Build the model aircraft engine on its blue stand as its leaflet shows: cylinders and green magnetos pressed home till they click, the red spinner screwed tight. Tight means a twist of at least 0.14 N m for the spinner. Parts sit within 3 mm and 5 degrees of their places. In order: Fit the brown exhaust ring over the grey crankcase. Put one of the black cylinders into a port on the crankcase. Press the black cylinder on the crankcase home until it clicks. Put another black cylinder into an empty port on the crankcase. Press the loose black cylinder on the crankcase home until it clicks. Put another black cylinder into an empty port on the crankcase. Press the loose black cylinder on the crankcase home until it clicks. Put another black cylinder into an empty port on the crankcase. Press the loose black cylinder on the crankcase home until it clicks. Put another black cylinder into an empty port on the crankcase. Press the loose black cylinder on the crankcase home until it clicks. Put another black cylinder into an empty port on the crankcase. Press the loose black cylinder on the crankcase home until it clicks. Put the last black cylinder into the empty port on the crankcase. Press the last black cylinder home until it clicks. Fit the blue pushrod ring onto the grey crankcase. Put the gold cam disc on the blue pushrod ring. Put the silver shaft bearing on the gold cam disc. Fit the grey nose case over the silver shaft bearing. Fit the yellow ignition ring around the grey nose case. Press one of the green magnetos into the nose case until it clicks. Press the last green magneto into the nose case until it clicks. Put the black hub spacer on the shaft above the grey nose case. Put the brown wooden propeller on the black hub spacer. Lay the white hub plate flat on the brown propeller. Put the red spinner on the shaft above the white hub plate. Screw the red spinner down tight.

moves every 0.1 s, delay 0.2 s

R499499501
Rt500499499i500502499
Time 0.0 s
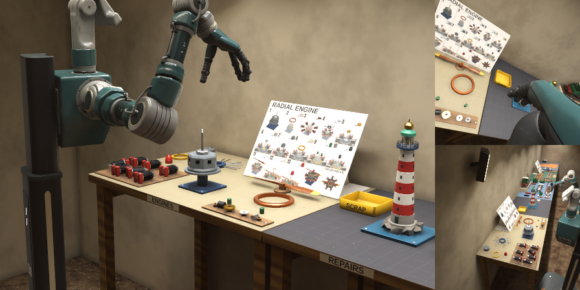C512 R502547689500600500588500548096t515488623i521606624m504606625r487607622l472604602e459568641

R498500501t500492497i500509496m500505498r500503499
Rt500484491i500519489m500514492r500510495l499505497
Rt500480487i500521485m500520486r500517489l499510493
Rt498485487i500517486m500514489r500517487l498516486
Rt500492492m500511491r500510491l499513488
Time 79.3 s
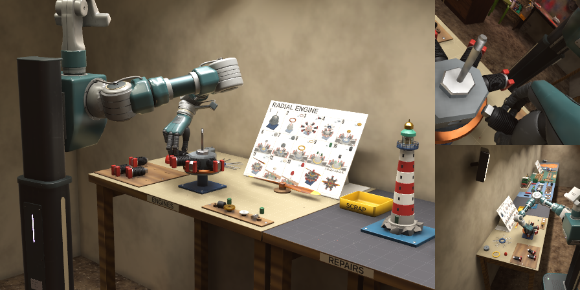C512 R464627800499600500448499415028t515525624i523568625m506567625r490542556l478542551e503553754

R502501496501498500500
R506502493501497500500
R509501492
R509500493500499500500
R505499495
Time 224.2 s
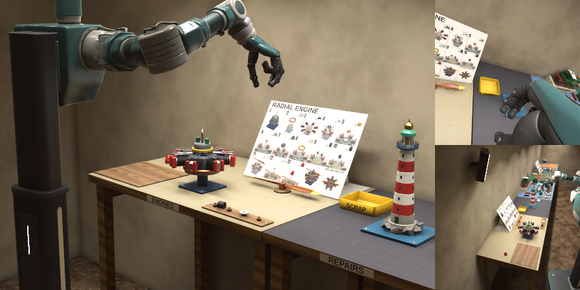C512 R532551706502600505596496527028t515525625i524568625m506567625r490540566l479539559e467523626

Rt501474496i494522495m501490463
Ri495511497m501499479
Rm501499491
Rm500499496
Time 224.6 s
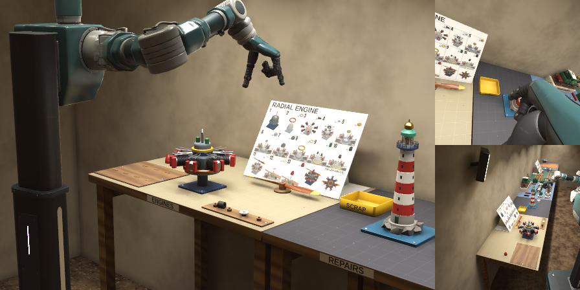C512 R532551706502600505596496527065t515493625i518601625m506544584r490540566l479539559e467523626

Rt499504501i500499500
R495501501499504500500t499511501i500495501
R490503502497509499500t500516501i500491501
R481505504494517499500t500514501i500490500
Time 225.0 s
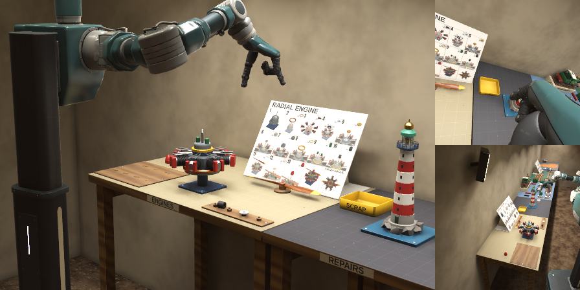C512 R532551706502600505596496527067t515490623i515602625m506543574r490540566l479539559e467523626

R474507505491524499500t500513500
R470509506489529500500t500513500
R469510506489532501500t500511500i500495499e540481531
R473509505490528502500t500510500i500490500e536480532
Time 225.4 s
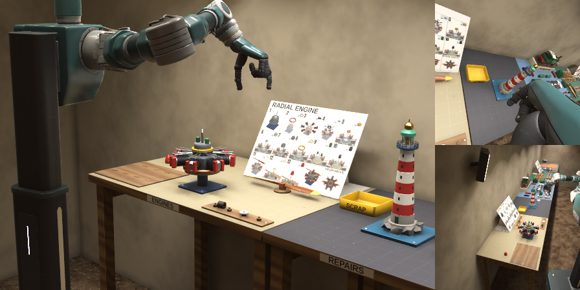C512 R523554707504600495600496499042t515509624i515589626m506543574r490540566l479539559e471519629

R478507503492522503500t500503500i500489500e528486528
R481505502494518503500t500501500i500489500e521489523
R482505502495516503500t500501500i500495500e514480522
R482505503495517504500t500502500i500495500e510471523
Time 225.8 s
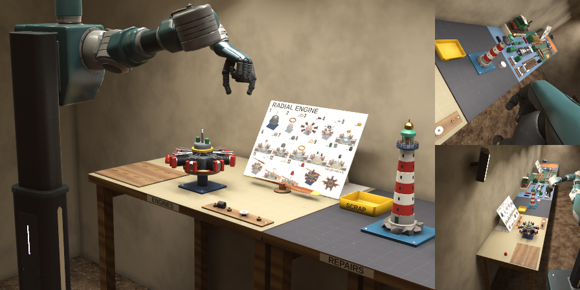C512 R514558708497599484594497465028t515519624i515580626m506543574r490540566l479539559e486512641

R481506503494519504500t500501500e509468526
R481506503494520504500t500505499i500492499m500500498r500500498l500500499e508471526
R480508503494522506500t500501500i500498500m500501500r501500500l500499500e507474527
R477511503494527507500t500501500m500500501r500500501e506472531
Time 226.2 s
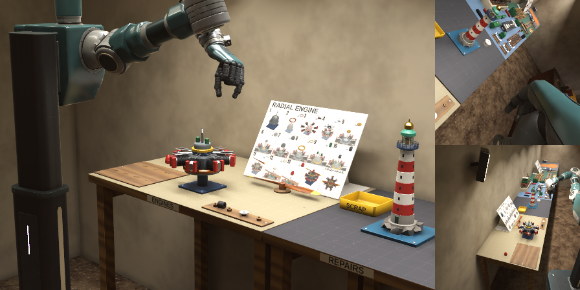C512 R505561708486596477580497440023t515520624i515573626m506543574r490540566l479539559e491502652

R476515503494531509500r500500501l500500501e504473532
R479518504495533510500e509493522
R484521504496533510500
R490525503498532511500
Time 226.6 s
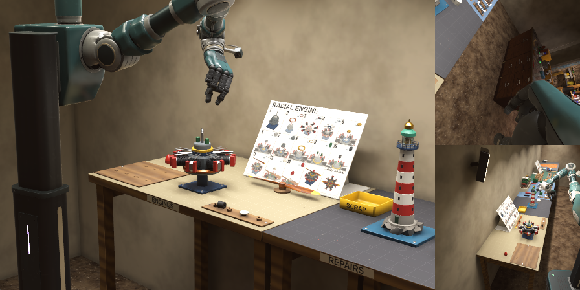C512 R496565709469592478554498416020t515522624i515571626m506543574r490540566l479539559e494490666

R497530503499532511500
R505536504500533511500
R515541506501531510500
R525546508502528509500
